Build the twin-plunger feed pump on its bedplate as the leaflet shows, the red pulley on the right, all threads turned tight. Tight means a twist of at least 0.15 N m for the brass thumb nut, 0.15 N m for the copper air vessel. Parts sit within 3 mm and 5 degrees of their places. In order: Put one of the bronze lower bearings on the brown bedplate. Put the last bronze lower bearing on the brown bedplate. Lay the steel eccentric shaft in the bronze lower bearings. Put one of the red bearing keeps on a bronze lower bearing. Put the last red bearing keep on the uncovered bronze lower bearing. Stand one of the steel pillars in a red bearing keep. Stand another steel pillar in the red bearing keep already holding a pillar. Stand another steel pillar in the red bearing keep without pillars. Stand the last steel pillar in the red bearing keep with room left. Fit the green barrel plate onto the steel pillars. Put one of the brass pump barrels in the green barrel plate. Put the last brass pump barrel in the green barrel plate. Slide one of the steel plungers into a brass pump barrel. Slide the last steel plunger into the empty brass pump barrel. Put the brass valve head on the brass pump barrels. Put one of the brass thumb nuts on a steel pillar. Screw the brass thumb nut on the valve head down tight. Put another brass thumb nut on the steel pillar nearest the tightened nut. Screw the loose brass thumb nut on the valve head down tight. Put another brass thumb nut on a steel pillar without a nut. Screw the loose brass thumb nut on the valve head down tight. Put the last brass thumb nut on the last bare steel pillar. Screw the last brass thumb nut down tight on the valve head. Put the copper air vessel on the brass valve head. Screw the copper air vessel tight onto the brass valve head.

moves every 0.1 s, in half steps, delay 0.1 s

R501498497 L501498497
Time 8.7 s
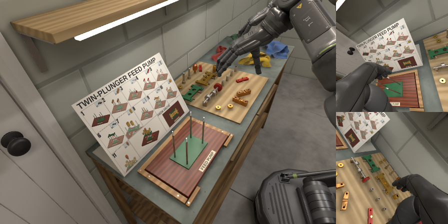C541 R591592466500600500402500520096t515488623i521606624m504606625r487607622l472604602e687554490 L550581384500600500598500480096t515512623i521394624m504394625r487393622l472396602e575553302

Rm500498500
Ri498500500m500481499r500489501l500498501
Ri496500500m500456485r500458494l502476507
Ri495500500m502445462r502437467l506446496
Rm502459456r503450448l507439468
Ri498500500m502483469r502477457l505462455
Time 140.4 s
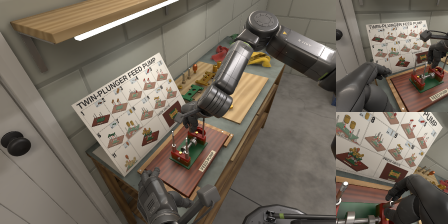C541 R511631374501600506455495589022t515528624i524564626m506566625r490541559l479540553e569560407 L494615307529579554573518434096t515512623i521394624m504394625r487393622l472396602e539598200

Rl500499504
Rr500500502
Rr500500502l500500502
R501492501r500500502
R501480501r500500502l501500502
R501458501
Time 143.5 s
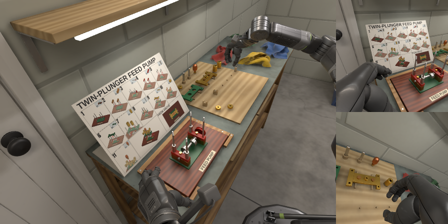C541 R572619473498600505458494591025t515527624i524567626m506567626r490540566l478539560e657595438 L494615307529579554573518434096t515512623i521394624m504394625r487393622l472396602e539598200

R565516601501502501500
R565522598e521528486
R556534584501502501500e516526488
R541546562e512522490
R524554539
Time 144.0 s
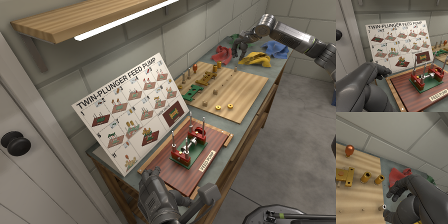C541 R587627497497600505459494591025t515527624i524567626m506567626r490540566l478539560e664604434 L494615307529579554573518434096t515512623i521394624m504394625r487393622l472396602e539598200

R512554519
R506540505
R503520500
hold
hold
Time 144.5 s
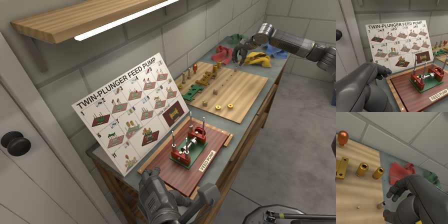C541 R589635500497600506459493591025t515527624i524567626m506567626r490540566l478539560e666605433 L494615307529579554573518434096t515512623i521394624m504394625r487393622l472396602e539598200

hold
hold
R500496497
R500496494
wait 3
R496508504
R492520509503500500500
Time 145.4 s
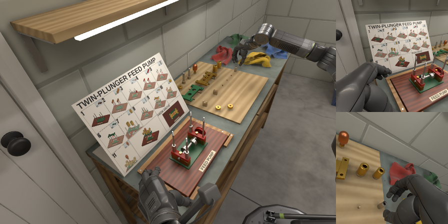C541 R589635499497600506460493591025t515527624i524567626m506567626r490540566l478539560e666605433 L494615307529579554573518434096t515512623i521394624m504394625r487393622l472396602e539598200

R492528509
R497528503
R500526500e503508497
R501524499e503508497
R500514497e501506499
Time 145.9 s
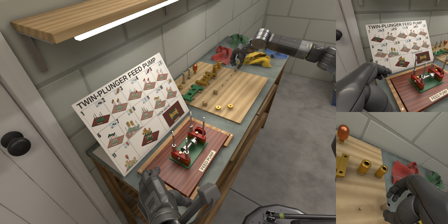C541 R588642501497600507460492591025t515527624i524567626m506567626r490540566l478539560e666605433 L494615307529579554573518434096t515512623i521394624m504394625r487393622l472396602e539598200

Re500500500
hold
hold
hold
Rt500505500i500493500m501495500
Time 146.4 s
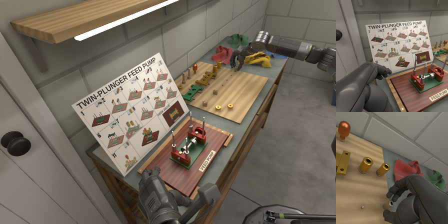C541 R588644501497600507460492591025t515527624i524567626m506567626r490540566l478539560e666605433 L494615307529579554573518434096t515512623i521394624m504394625r487393622l472396602e539598200

hold
Rt500505500i500492499m500494500
Rt500505500i500492499m500494500
Rt500504500i500493500m500494500
Rt500505500i500495500m500494500
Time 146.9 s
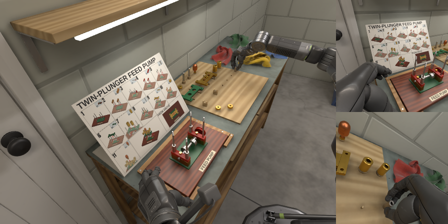C541 R588644501497600507460492591009t515533625i524556625m506559626r490540566l478539560e666605433 L494615307529579554573518434096t515512623i521394624m504394625r487393622l472396602e539598200

Rt500501499i499498499m500498499
Rt500506498i499498499m500497498r500500499l501500499
Rt501510496i499497498m499496497r500500497l501500497
Rt501513496i499496498m499495497
R500492497t501511497i499495498r500500497l501500497
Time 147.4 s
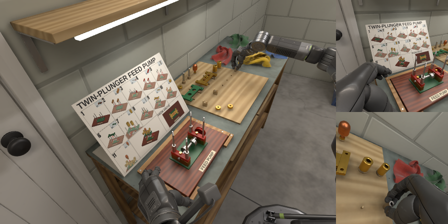C541 R588644501497600507460492591005t515535624i524554625m506557625r490540564l479539558e666605433 L494615307529579554573518434096t515512623i521394624m504394625r487393622l472396602e539598200

R501484499r500500497l501501497
R500474497i498494498
R500466497r500500497l500500498
R497452494t500508497i499495498m500496498r500501497l500500498
R495434487t500507498i499496499m500496499l500500498e488494508
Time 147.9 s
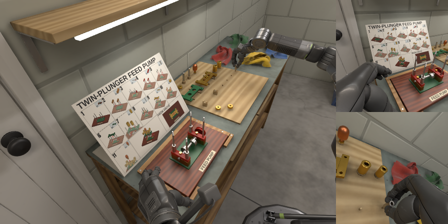C541 R588639501497600507460492591004t515536624i524554625m506556625r490540560l479539554e666605433 L494615307529579554573518434096t515512623i521394624m504394625r487393622l472396602e539598200

R483428465r500501498l500501498
R469436433r500501498
R457454408l500501499
R452466396t501509497i499495498r500501499l500501499e488488508
R449472393499498499500t501510497m500495498r500501499e482486511
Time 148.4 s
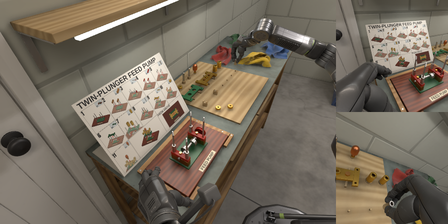C541 R580625486497600508460492591005t515535624i524554626m506557626r490542557l478541551e663602435 L494615307529579554573518434096t515512623i521394624m504394625r487393622l472396602e539598200

R447474392t501511497
R449476393i499495498m500495497r499501499l500501500
R447474392499498501500
R450474392t500510497
R449474390
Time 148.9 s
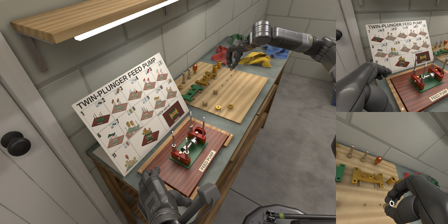C541 R568619460497600507458492591004t515536624i524554625m506557625r490543556l478542551e656594439 L494615307529579554573518434096t515512623i521394624m504394625r487393622l472396602e539598200

R450474392499498499500
R447474392
R447474392
R449474393
R452474393500498500500
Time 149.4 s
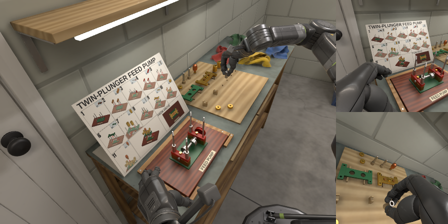C541 R555614435497600507458492590004t515536624i524554625m506557625r489543556l478542551e638577442 L494615307529579554573518434096t515512623i521394624m504394625r487393622l472396602e539598200

R450472392e402414486
R450474392e398410474
R449472393e395414463
R452474393497498500500e398428455
R452474393
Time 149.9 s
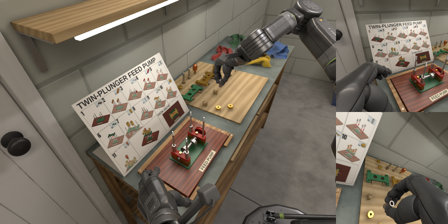C541 R543608409497600508457492590004t515536624i524554625m506557625r489543556l478542551e614558436 L494615307529579554573518434096t515512623i521394624m504394625r487393622l472396602e539598200

R450472394
R449474393500498500500
R450474394e409446422
R452476393500498500500e416448414
R453476394e431442407
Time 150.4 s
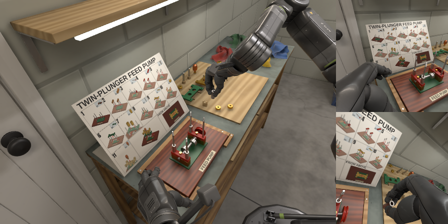C541 R532603386497600507456492589004t514536624i524554625m506557625r489543556l478542551e595548423 L494615307529579554573518434096t515512623i521394624m504394625r487393622l472396602e539598200

R452480396e437450404
R461492415499498501500e450468419
R475512444
R489522474
hold
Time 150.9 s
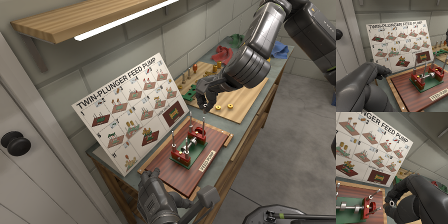C541 R522602366497600507455492589004t514536624i524554625m506557625r489543556l478542551e581538403 L494615306529579554573518434096t515512623i521394624m504394625r487393622l472396602e539598200

hold
R503498500
R503498500
hold
hold
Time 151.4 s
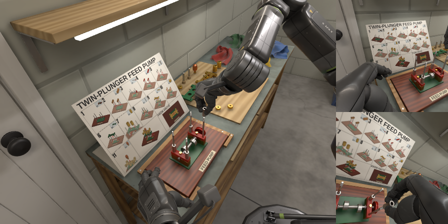C541 R522603365497600507455492589004t514536624i524554625m506557625r489543556l478542551e579539402 L494615307529579554573518434096t515512623i521394624m504394625r487393622l472396602e539598200

R504500504
R505500507
hold
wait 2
R503504503497500500500
R502512504494500500500
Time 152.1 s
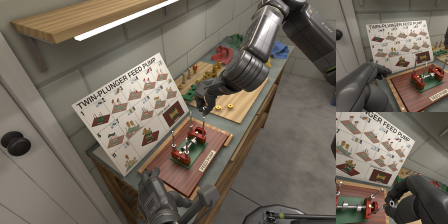C541 R522603366497600507455492589004t514536624i524554625m506557625r489543556l478542551e579539403 L494615307529579554573518434096t515512623i521394624m504394625r487393622l472396602e539598200

R502516504
R502516504
R501514501
R503516500t502510497i498494498
R503518500
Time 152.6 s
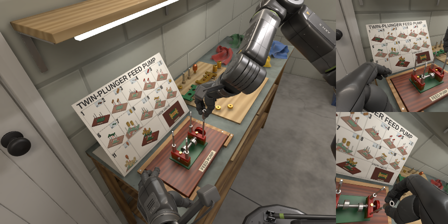C541 R522607366497600504455495589004t515536624i524554625m506557625r489543556l478542551e578542404 L494615307529579554573518434096t515512623i521394624m504394625r487393622l472396602e539598200

R503516503
R503510503t501509497i499495498m500496499
Rt501507498m500497499
hold
hold
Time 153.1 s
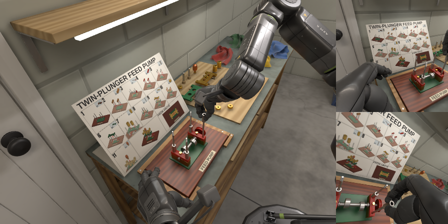C541 R522611366497600504455495589005t515536624i524554625m506557626r489543556l478542551e578543405 L494615307529579554573518434096t515512623i521394624m504394625r487393622l472396602e539598200

hold
hold
R501498499
hold
hold
hold
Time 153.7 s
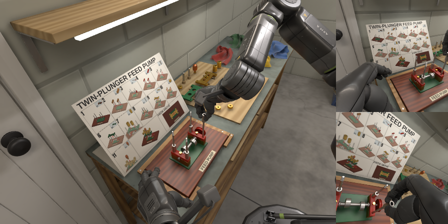C541 R522611366497600505455494589005t515536624i524554625m506557625r489543556l478542551e577543404 L494615307529579554573518434096t515512623i521394624m504394625r487393622l472396602e539598200

R503516500
R503534500
R503550503e484518499
R501552501e481520497
R503554500t500507498i499496499e480522495
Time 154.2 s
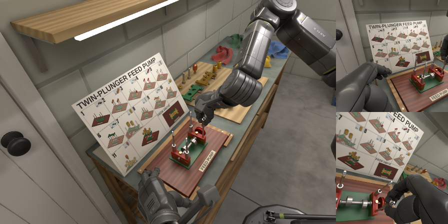C541 R522619366497600504455494589005t515536624i524554625m506557626r489543556l478542551e575546404 L494615307529579554573518434096t515512623i521394624m504394625r487393622l472396602e539598200

R503552500e480526498
R503546500e483524498
R501538501i499495498e486520498
R501528501
R504520501
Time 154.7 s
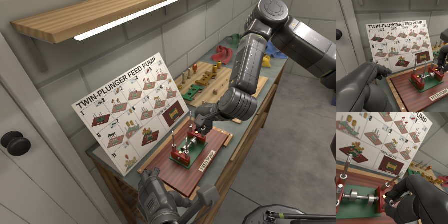C541 R522629366497600505455495589005t514536624i524554625m506557626r489543556l478542551e571550404 L494615307529579554573518434096t515512623i521394624m504394625r487393622l472396602e539598200

hold
hold
R501498501
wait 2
Rt501503499i499498499m500498499
Rt500501500i500501500m500499500
Rt500499500m500501500
Rt500498500i500502500m500502500
Rt500498500i500502500m500503500
Rt500497500i500503500m500503500
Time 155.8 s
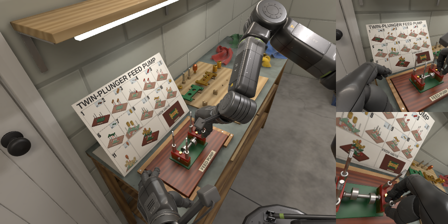C541 R522631366497600504455495589008t514534624i524556625m506559626r489543556l478542551e570552404 L494615307529579554573518434096t515512623i521394624m504394625r487393622l472396602e539598200

Rt500493500i500510500m500507500r500499504l501498502
Rt501495500l500499503
Rr500498507l501498505
Rt501499500l500499504
Rr500500503
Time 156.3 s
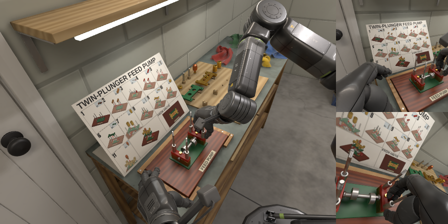C541 R522631366497600504455495589023t515528624i524565625m506566626r490541560l478540554e570552404 L494615307529579554573518434096t515512623i521394624m504394625r487393622l472396602e539598200

Rr500500502l500500502
R503492500r500500502
R503482500l501500502
R501464501r500500502
R501444501
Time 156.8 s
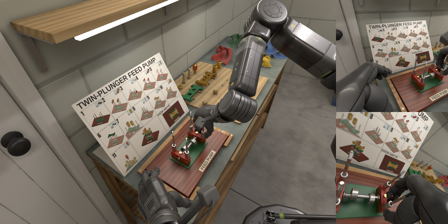C541 R522628366497600505455494589023t515528624i524566625m506567626r490541565l478540559e571550404 L494615307529579554573518434096t515512623i521394624m504394625r487393622l472396602e539598200

R501420501
R503402503e533456500
R504404501e532456497
R504420501e525466496
R503452500e514482497
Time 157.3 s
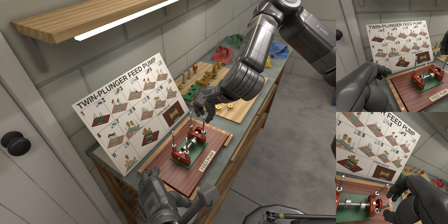C541 R522608366496600504455494589024t515528624i524566625m506567626r490541566l479540559e578541404 L494615307529579554573518434096t515512623i521394624m504394625r487393622l472396602e539598200

R501476501
R500492503
hold
hold
R510504528500496497500t500497500i500503500m500502500
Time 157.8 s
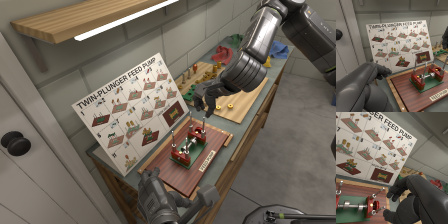C541 R522605366497600504455495589024t515528624i524566625m506567626r490541566l479540559e579540404 L494615307529579554573518434096t515512623i521394624m504394625r487393622l472396602e539598200

R514512556500492497500t500492500i500508500m500508500
R518520590500486497500t500487500i500513500m500512500
R520524605500482497500e564530581
R519524615501480496500e574536582
R517524614501480496500e577540576
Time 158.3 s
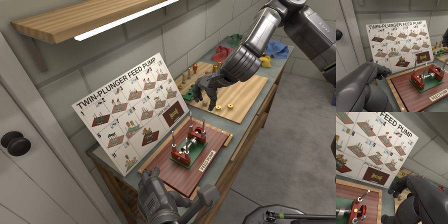C541 R525610386499600504445496583049t515515624i524579625m506579626r490541566l479540559e592546420 L494615307529579554573518434096t515512623i521394624m504394625r487393622l472396602e539598200

R513524613501480496500e575548569
R509526614501480496500e575548561
R503526615501482496500
R501526615501484496500
R493524614503486497500
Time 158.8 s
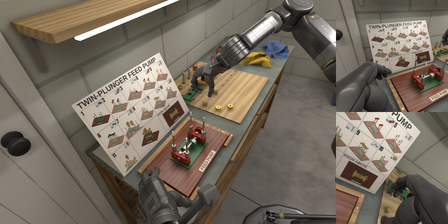C541 R527616410503600505433498574050t515514624i524580625m506579626r490541566l479540559e606555433 L494615307529579554573518434096t515512623i521394624m504394625r487393622l472396602e539598200

R489524612503486497500e541556529
R482524611503484497500e529548521
R476526609503482497500e518534513
R474532602503482497500
R477542590503482497500
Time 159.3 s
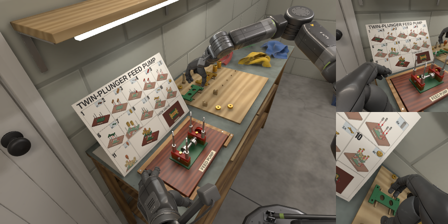C541 R522623440506600507423500564050t515514624i524580625m506579626r490541566l479540559e616568439 L494615307529579554573518434096t515512623i521394624m504394625r487393622l472396602e539598200

R483550569504488498500
R486554547503494500500
R492554523501498501500e492530506
R498546509e492528503
R501528501e497520500
